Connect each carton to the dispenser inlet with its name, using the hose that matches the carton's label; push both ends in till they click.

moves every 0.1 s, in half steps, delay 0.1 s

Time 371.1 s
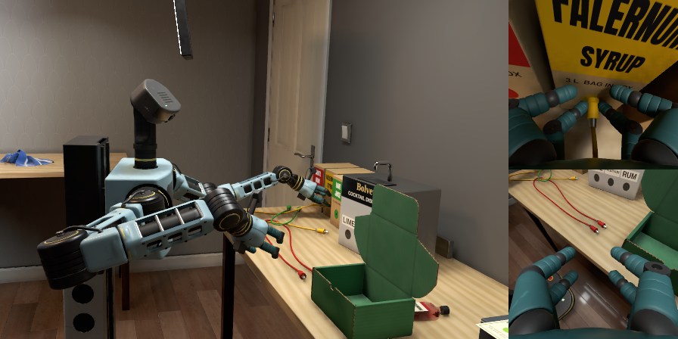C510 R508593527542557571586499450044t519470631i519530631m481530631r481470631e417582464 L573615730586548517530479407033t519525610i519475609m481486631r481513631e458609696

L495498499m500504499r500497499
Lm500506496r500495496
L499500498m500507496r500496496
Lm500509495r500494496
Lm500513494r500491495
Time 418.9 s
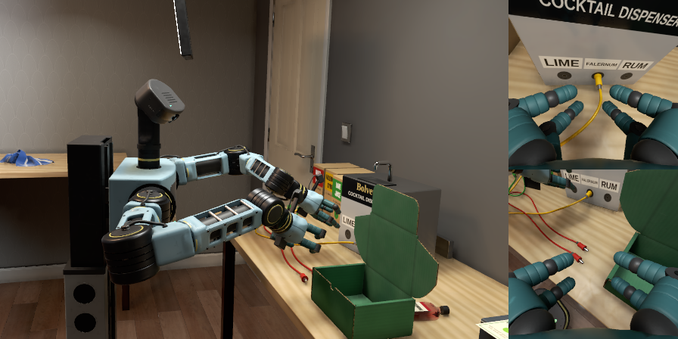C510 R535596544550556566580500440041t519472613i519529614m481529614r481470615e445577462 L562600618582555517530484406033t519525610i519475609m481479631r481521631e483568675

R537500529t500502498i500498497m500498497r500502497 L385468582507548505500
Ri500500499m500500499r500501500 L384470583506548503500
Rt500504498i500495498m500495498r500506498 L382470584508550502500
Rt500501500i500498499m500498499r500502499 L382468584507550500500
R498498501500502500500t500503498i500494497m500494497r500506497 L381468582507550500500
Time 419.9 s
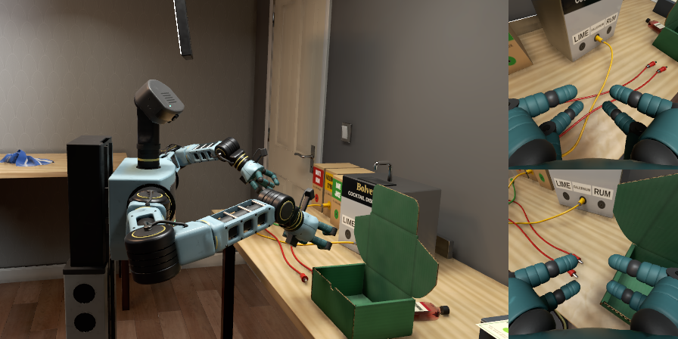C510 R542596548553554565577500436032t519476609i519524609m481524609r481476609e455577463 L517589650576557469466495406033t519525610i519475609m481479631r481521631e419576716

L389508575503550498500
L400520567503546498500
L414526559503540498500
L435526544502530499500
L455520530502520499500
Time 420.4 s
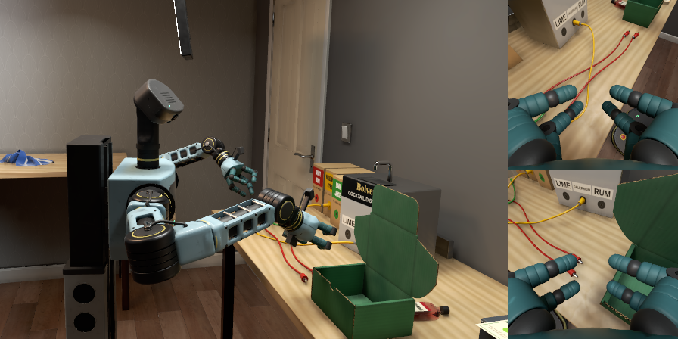C510 R542596548553555565577500436032t519476609i519524609m481524609r481476609e455577463 L494592666563557447436500424033t519525610i519475609m481479631r481521631e391589708

L473512518500512500500
hold
hold
L497500499
hold
hold
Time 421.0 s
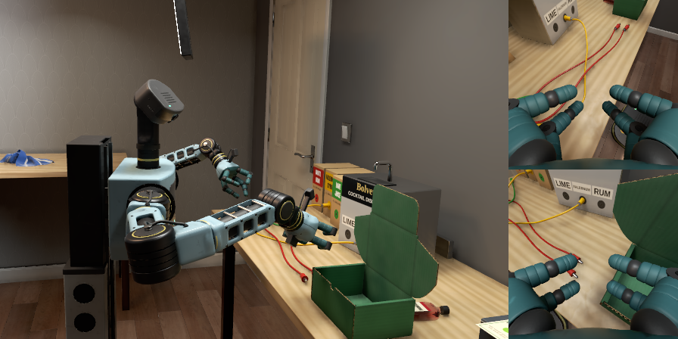C510 R542596548553555565577500436032t519476609i519524609m481524609r481476609e455577463 L490594669559557443430500428033t519525610i519475609m481479631r481521631e387592705

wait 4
B500502503
B500506511
L497500499 B499513523
B499521536
B498528547
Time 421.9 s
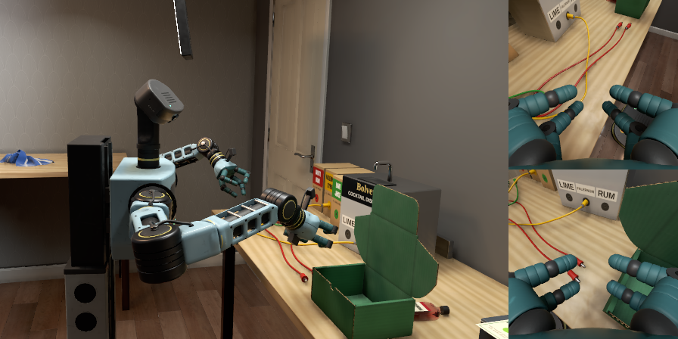C510 R543596554551554567579500439032t519476609i519524609m481524609r481476609e459577467 L487593673561557445433500426033t519525610i519475609m481479631r481521631e382592707

B497534557
R498498504 B497538565
B496541572
B496544576
B495546579
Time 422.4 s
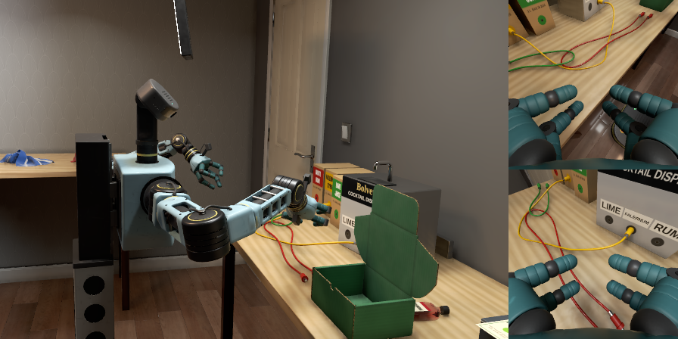C510 R542596601536555576591500457032t519476609i519524609m481524609r481476609e478577498 L461594705571557459450500413033t519525610i519475609m481479631r481521631e352592715

B496546579
B496544576
B496541572
B496538566
B497534558
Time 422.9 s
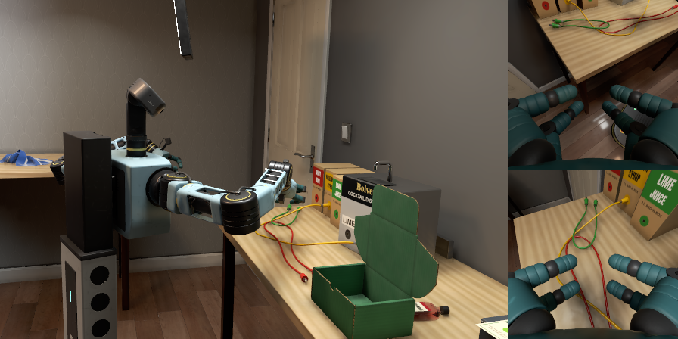C510 R524596660513555583599500485033t519476609i519524609m481524609r481476609e493577542 L418594737580557481477500403033t519525610i519475609m481479631r481521631e311592715

B498528548
B499521537
B499514525
B500507512
hold
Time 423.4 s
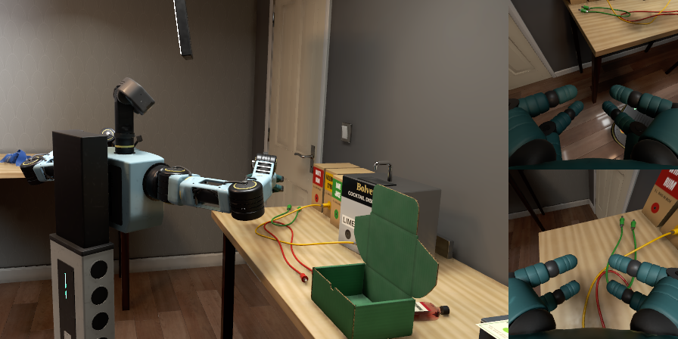C510 R507596691499555584600500501033t519476609i519524609m481524609r481476609e496577569 L390594749582557494493500400033t519525610i519475609m481479631r481521631e288592710

hold
hold
hold
hold
Rm500494504r500506504
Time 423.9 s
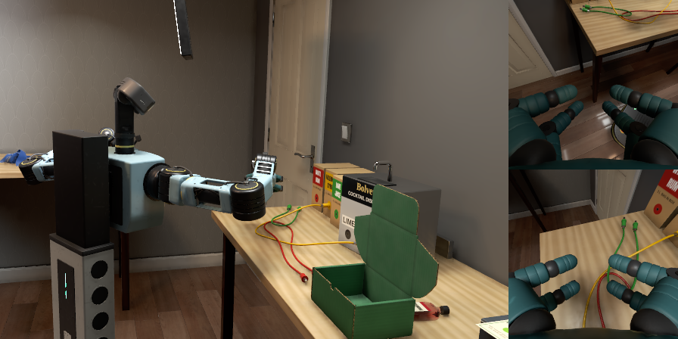C510 R507596691499555584600500501033t519476609i519524609m481524609r481476609e496577570 L390594749582557494493500400033t519525610i519475609m481479631r481521631e288592710

hold
Rm500494504r500506504
Rm500493504r500507504
Rm500493503r500507503
Rm500493503r500507503
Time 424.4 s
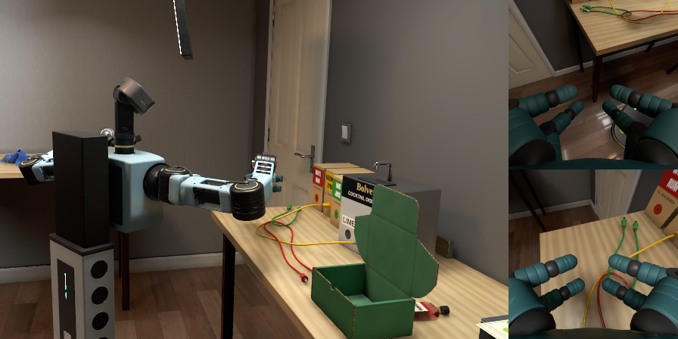C510 R507596691499555584600500501033t519476609i519524609m481518614r481482614e496577570 L390594749582557494493500400033t519525610i519475609m481479631r481521631e288592710

Rm500493503r500507503
Rm500493502r500507502
Rm500496503r500504503
Rm500500504r500501504
Rm500502504r500498504
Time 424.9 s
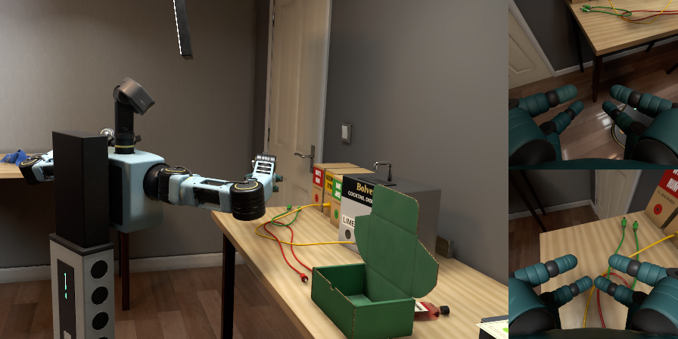C510 R507596691499555584600500501033t519476609i519524609m481508618r481492618e496577570 L390594749582557494493500400033t519525610i519475609m481479631r481521631e288592710

Rm500504505r500497505
Rm500504505r500496505
Rm500504504r500496504
R502500503m500505504r500495504
R504504511m500505504r500495504
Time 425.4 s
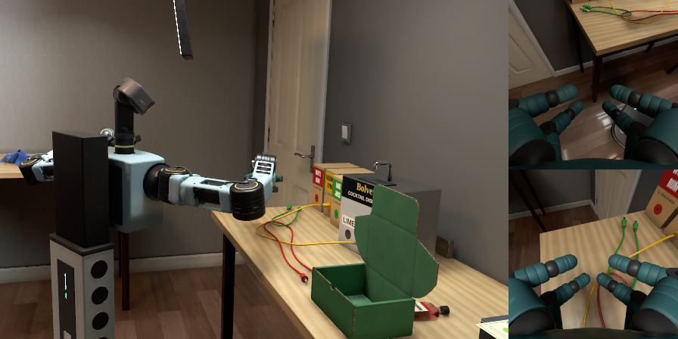C510 R507596691499555584600500501033t519476609i519524609m481513625r481488625e496577570 L390594749582557494493500400033t519525610i519475609m481479631r481521631e288592710

R513508527500502500500m500505504r500495504
R522514547502504499500m500505504r500494504
R533520569502508499500m500504503
R543526591502510499500
R551530605503510501500
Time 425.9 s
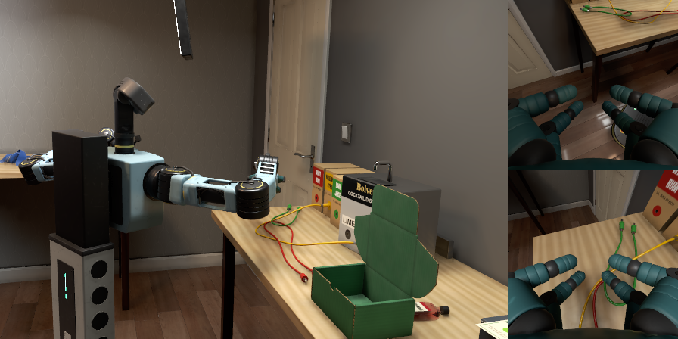C510 R511598698500554584600500500033t519476609i519524609m481520631r481480630e500578577 L390594749582557494493500400033t519525610i519475609m481479631r481521631e288592710

R555534612503512501500
R557536615503512498500
R557534615503512498500e521512613
R557534615503512498500
R557534615503512498500
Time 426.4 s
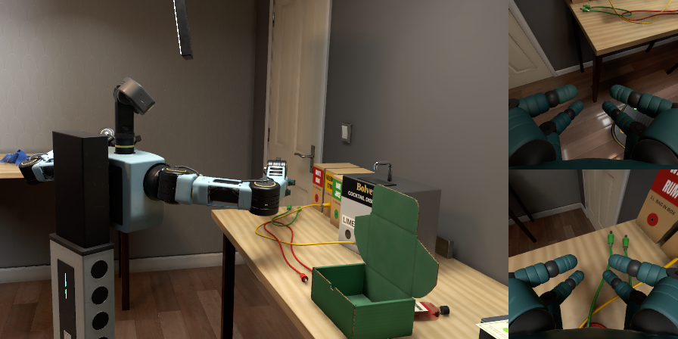C510 R522605721505554584600501493033t519476609i519524609m481521632r481479631e507582599 L390594749582557495493500400033t519525610i519475609m481479631r481521631e288592710

R553530608503512498500
R545528594503512498500
R536522574503510498500
R527516551502508496500
R518508531
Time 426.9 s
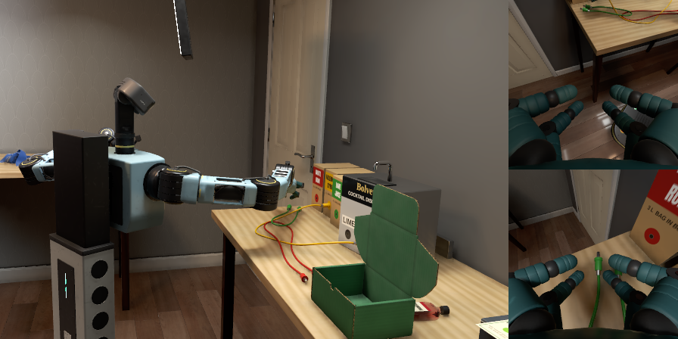C510 R533611743511552584599501486033t519476609i519524609m481521632r481479631e507585622 L390594749582557495493500400033t519525610i519475609m481479631r481521631e288592710

hold
hold
hold
R499498498
hold
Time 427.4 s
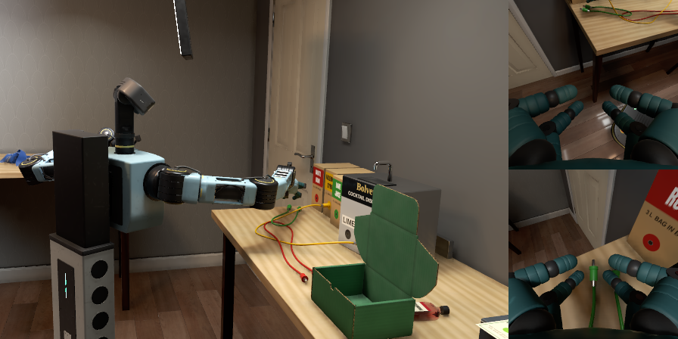C510 R535613747514552585599500484033t519476609i519524609m481521632r481479631e506585626 L390594749582557494493500400033t519525610i519475609m481479631r481521631e288592710

R499500498
R499506503
R499514510
R499526519
R498538524501500502500
R500544523
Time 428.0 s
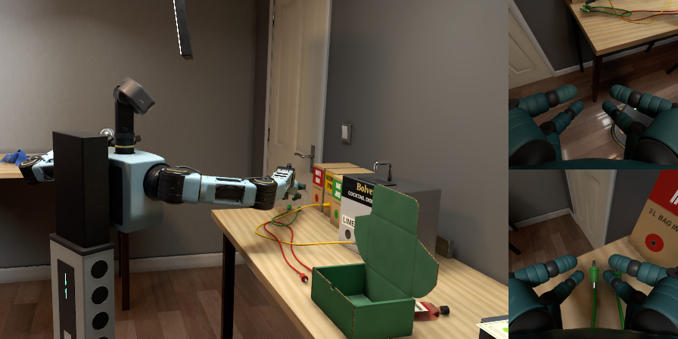C510 R535615748514552585599500484033t519476609i519524609m481521632r481479631e505586628 L390594749582557494493500400033t519525610i519475609m481479631r481521631e288592710

R499544519
R500538512
R500532504
R498522501
R499514498
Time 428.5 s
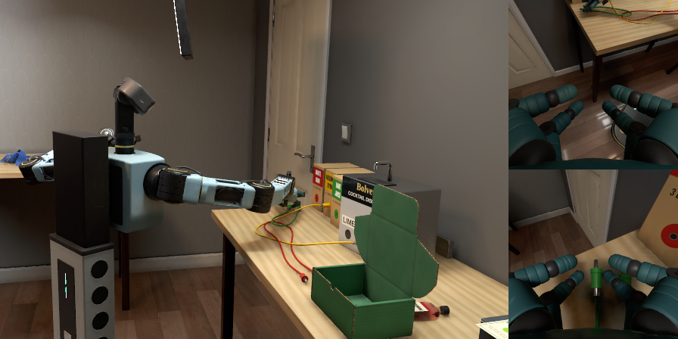C510 R535623753513551585599501484033t519476609i519524609m481521632r481479631e503590633 L390594749582557494493500400033t519525610i519475609m481479631r481521631e288592710

R499508498
hold
hold
Rm500500499
hold
hold
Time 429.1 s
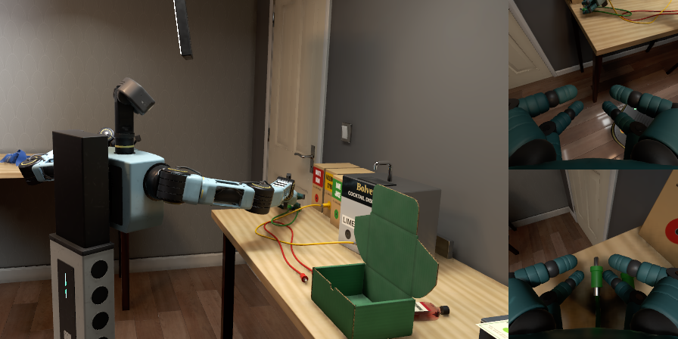C510 R535625753513551585599500484033t519476609i519524609m481521631r481479631e503591634 L390594749582557494493500400033t519525610i519475609m481479631r481521631e288592710

R502498496
R507498496
Rm500499500
hold
Rm500500501
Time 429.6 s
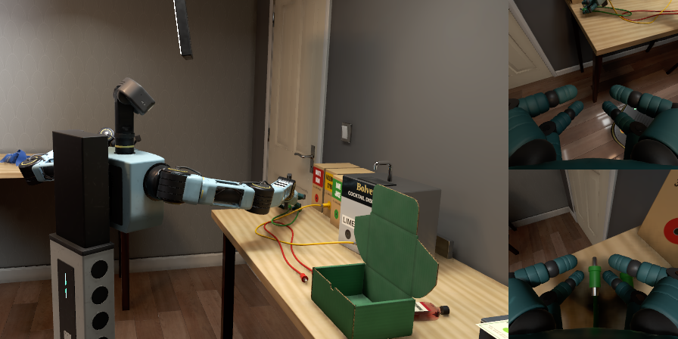C510 R536625753513551585599500484033t519476609i519524609m481521631r481479631e503591634 L390594749582557494493500400033t519525610i519475609m481479631r481521631e288592710

hold
Rm500502502
hold
Rm500502501
Rm500502500
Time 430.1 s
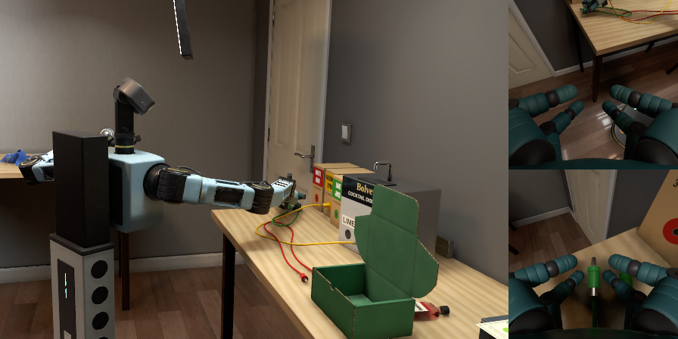C510 R536625753513551585599500484033t519476609i519524609m481521632r481479631e503591634 L390594749582557494493500400033t519525610i519475609m481479631r481521631e288592710

Rm500502499
Rm500502498
Rm500501497
Rm500500498
Rm500498499
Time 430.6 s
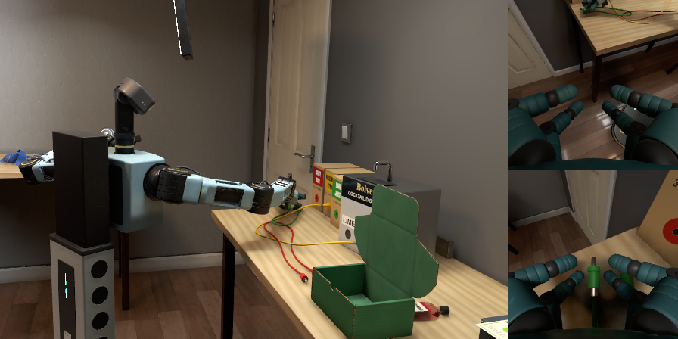C510 R536625753513551585599500484033t519476609i519524609m481522630r481479631e503591634 L390594749582557494493500400033t519525610i519475609m481479631r481521631e288592710

Rm500499501
hold
Rm500493501r500510500
Rm500493501
Rr500510500
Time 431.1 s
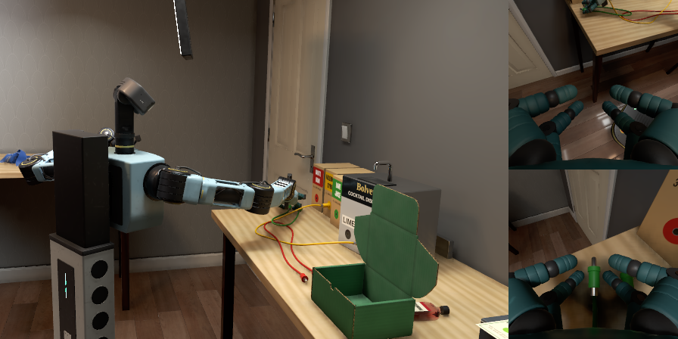C510 R536625753513551585599500484033t519476609i519524609m481520630r481481631e503591634 L390594749582557494493500400033t519525610i519475609m481479631r481521631e288592710

hold
Rm500496500r500507499
Rm500493499r500510498
Rm500491499r500512497
Rm500489498r500513496
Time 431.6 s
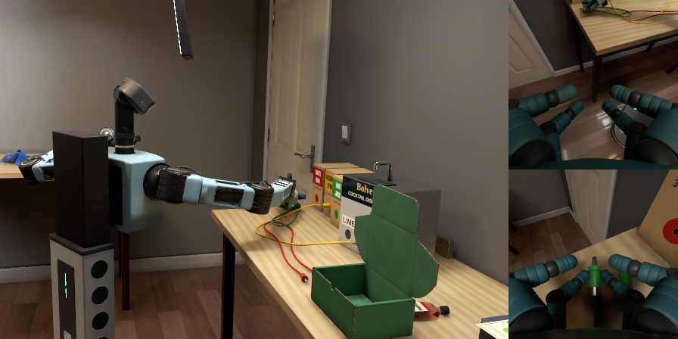C510 R536625753513551585599500484033t519476609i519524609m481516632r481488632e503591634 L390594749582557494493500400033t519525610i519475609m481479631r481521631e288592710

Rm500487496r500514494
Rm500485494r500514493
hold
hold
R498494497
R497484495
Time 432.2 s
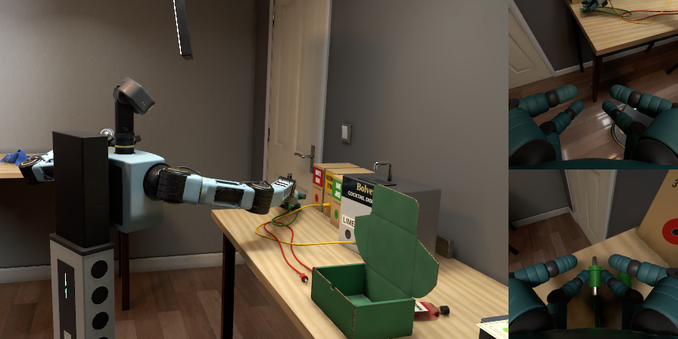C510 R536625753513551585599500484033t519476609i519524609m481516632r481489632e503591634 L390594749582557494493500400033t519525610i519475609m481479631r481521631e288592710

R498468488502502499500
R495450480
R491432468504506500500
R487418457504508500500
R484412444504510500500
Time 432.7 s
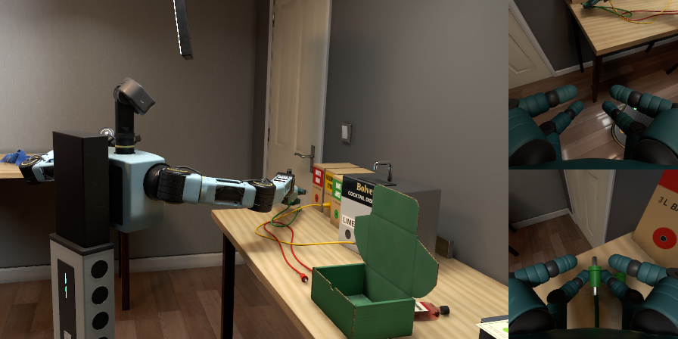C510 R536618750515551585598500483033t519476609i519524609m481516632r481489632e505588630 L390594749582557494493500400033t519525610i519475609m481479631r481521631e288592710

R482408432506512499500
R486414418506514499500
R490422402506516499500
R495432387506518499500
R501440377506520499500
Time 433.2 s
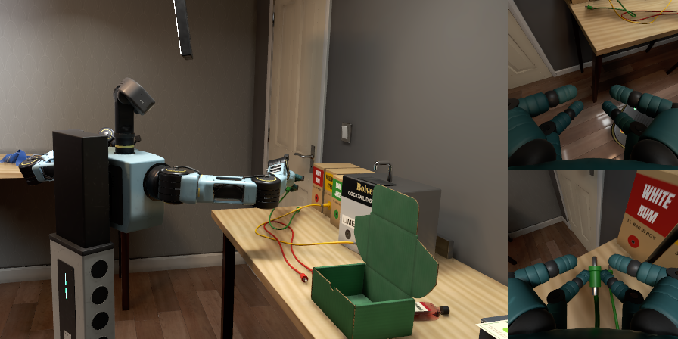C510 R533601736524547585596500473033t519476609i519524609m481516632r481489632e508581613 L390594749582557494493500400033t519525610i519475609m481479631r481521631e288592710

R505448368504520500500
R508452364503520498500
R507454363503520498500
R507454363503520498500
R508458362503522498500
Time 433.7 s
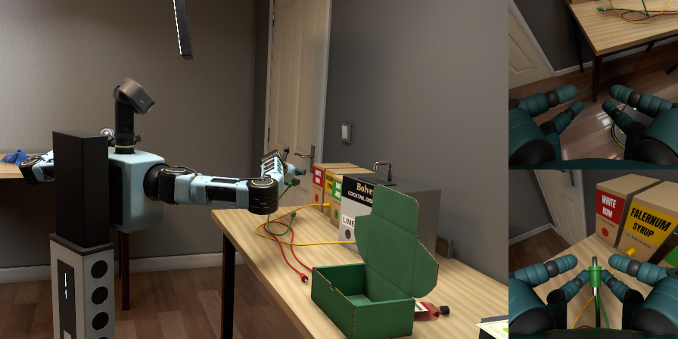C510 R534590709537543583591500460033t519476609i519524609m481516632r481489632e505579589 L390594749582557494493500400033t519525610i519475609m481479631r481521631e288592710

R513462361502522499500
R515470360502522499500
R519478360500522500500
R521484359500524500500e418502404
R524488357500524500500e411506413
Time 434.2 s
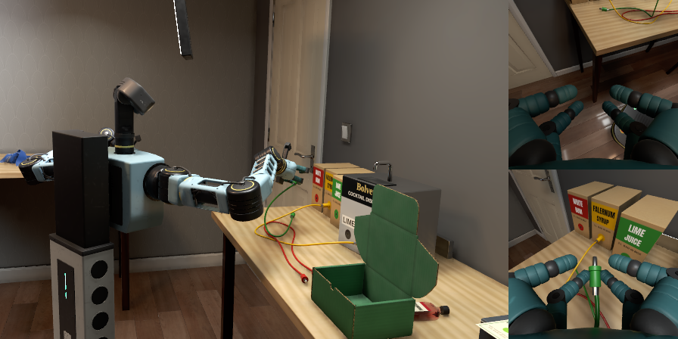C510 R537582681550540577584500446033t519476609i519524609m481516632r481489632e492577566 L390594749582557494493500400033t519525610i519475609m481479631r481521631e288592710

R524492357500524500500e406512420
R526492356498524501500e405514430
R525494359498524501500
R527496362498524501500
R527500367498524501500
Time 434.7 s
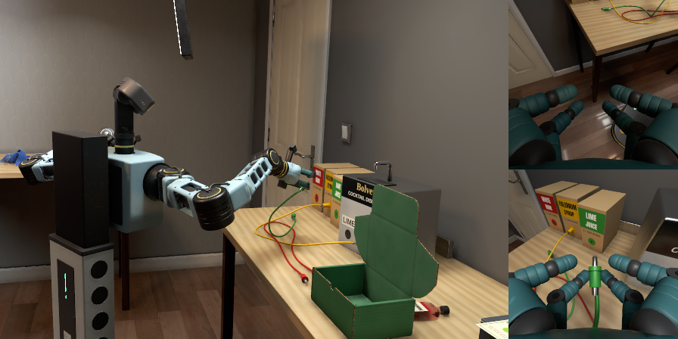C510 R542580651562540567573500432033t519476609i519524609m481516632r481489632e473579550 L390594749582557494493500400033t519525610i519475609m481479631r481521631e288592710

R529502370498524504500
R531504376498524504500e432510477
R530506384498522504500e443510484
R526508397497520502500e455514489
R524508413498518504500
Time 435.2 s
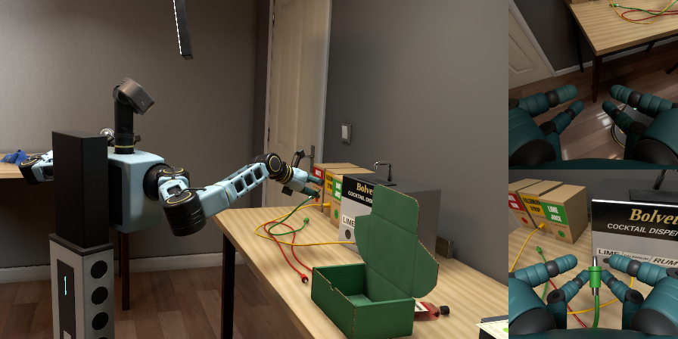C510 R548581625572542556561500421033t519476609i519524609m481516632r481489632e457581543 L390594748582557494493500400033t519525610i519475609m481479631r481521631e288592710

R518506434497514502500
R514502455
R507502475498506501500
hold
hold
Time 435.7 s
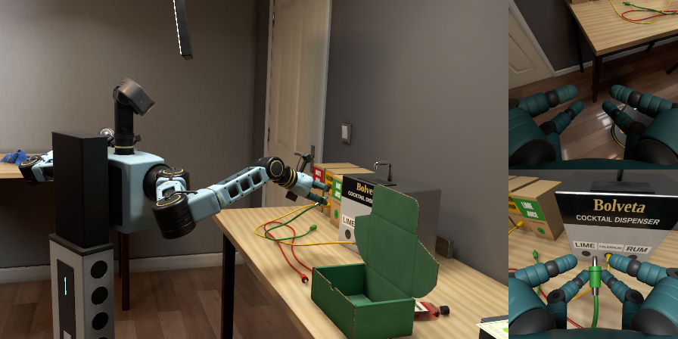C510 R552582612576543549554500416033t519476609i519524609m481516632r481489632e451582542 L390594748582557494493500400033t519525610i519475609m481479631r481521631e288592710

hold
hold
hold
hold
R501500502
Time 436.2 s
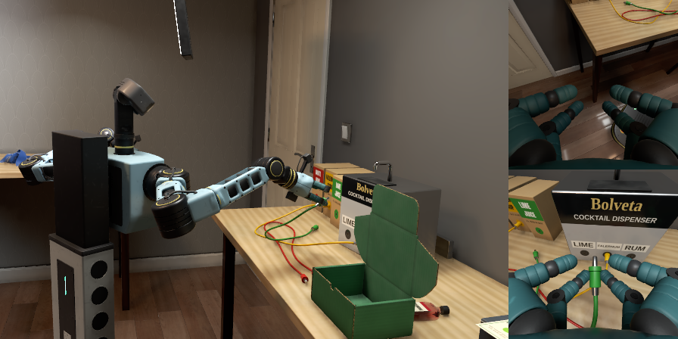C510 R552582611576544548553500415033t519476609i519524609m481516632r481489632e451582542 L390594748582557494493500400033t519525610i519475609m481479631r481521631e288592710

hold
hold
hold
hold
hold
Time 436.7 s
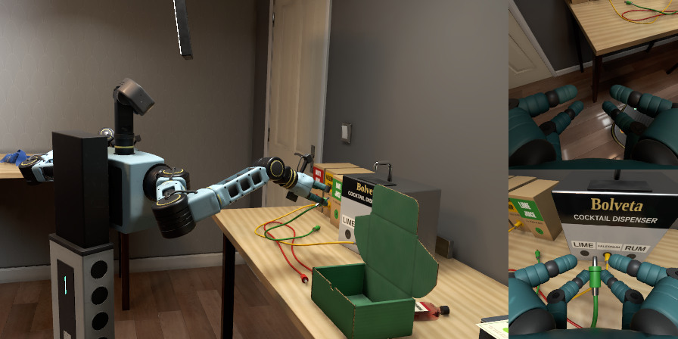C510 R552582611576544548553500415033t519476609i519524609m481516632r481489632e451582542 L390594748582557494493500400033t519525610i519475609m481479631r481521631e288592710

hold
hold
hold
hold
hold
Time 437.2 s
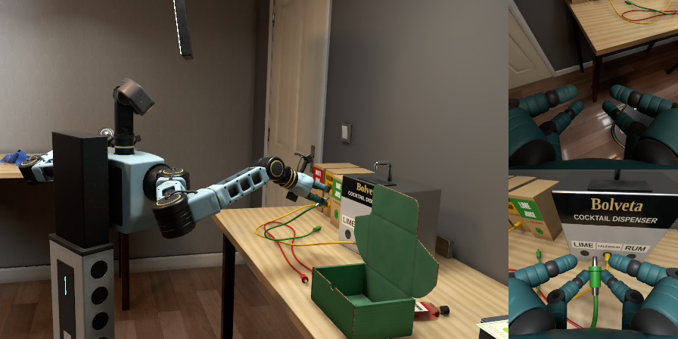C510 R552582611576544548553500415033t519476609i519524609m481516632r481489632e451582542 L390594748582557494493500400033t519525610i519475609m481479631r481521631e288592710

hold
hold
hold
hold
hold
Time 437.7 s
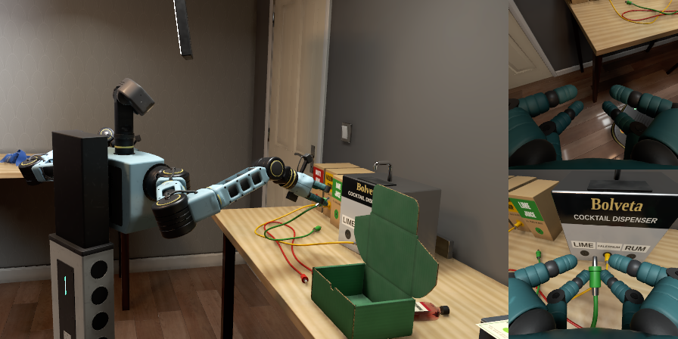C510 R552582611576544548553500415033t519476609i519524609m481516632r481489632e451582542 L390594748582557494493500400033t519525610i519475609m481479631r481521631e288592710

hold
hold
hold
hold
hold
hold
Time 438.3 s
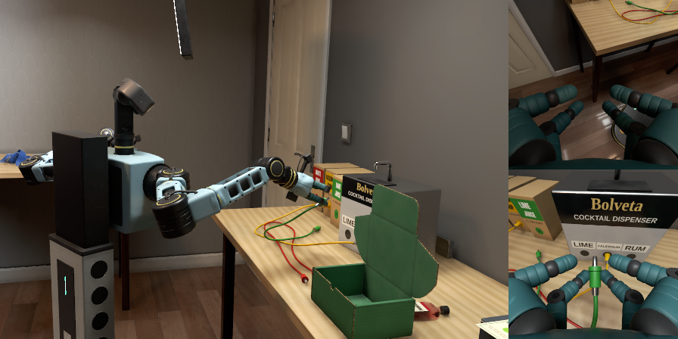C510 R552582611576544548553500415033t519476609i519524609m481516632r481489632e451582542 L390594748582557494493500400033t519525610i519475609m481479631r481521631e288592710

hold
hold
hold
hold
hold
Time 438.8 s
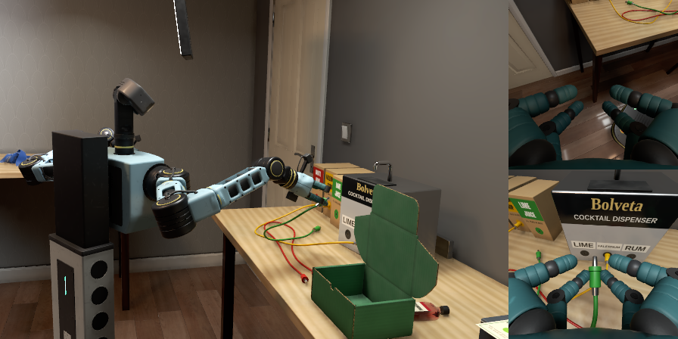C510 R552582611576544548553500415033t519476609i519524609m481516632r481489632e451582542 L390594748582557494493500400033t519525610i519475609m481479631r481521631e288592710

hold
hold
hold
hold
hold
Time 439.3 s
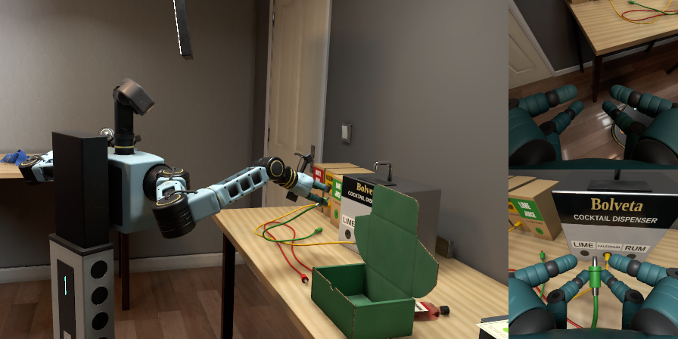C510 R552582611576544548553500415033t519476609i519524609m481516632r481489632e451582542 L390594748582557494493500400033t519525610i519475609m481479631r481521631e288592710

hold
hold
hold
hold
hold
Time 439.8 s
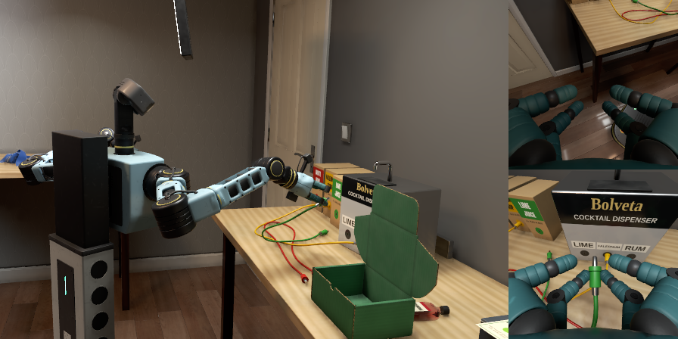C510 R552582611576544548553500415033t519476609i519524609m481516632r481489632e451582542 L390594748582557494493500400033t519525610i519475609m481479631r481521631e288592710

R501510506499500503500
R503524514496502505500
R507546528494506510500
R511568540490508515500
R515590554489510520500e562482515
